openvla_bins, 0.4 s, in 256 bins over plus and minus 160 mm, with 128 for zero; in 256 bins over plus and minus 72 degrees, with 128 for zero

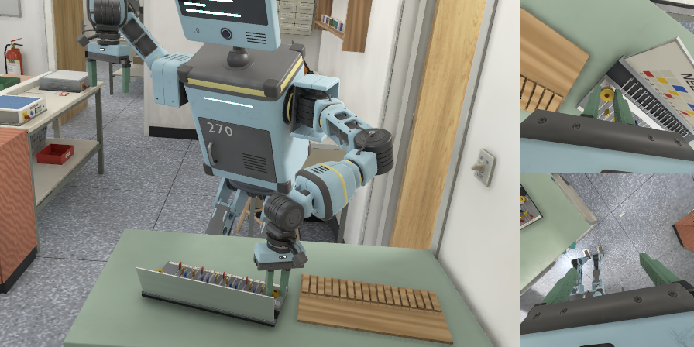R -447 -261 1464, -8 93 35, -90 -22 37, 110. L 37 281 1181, -8 94 34, -97 1 -26, 23. Base. Camera 1477, 8 -93 -35

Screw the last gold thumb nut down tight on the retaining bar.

128 128 128 128 128 128 255 128 133 130 128 128 128 0 128 128 128
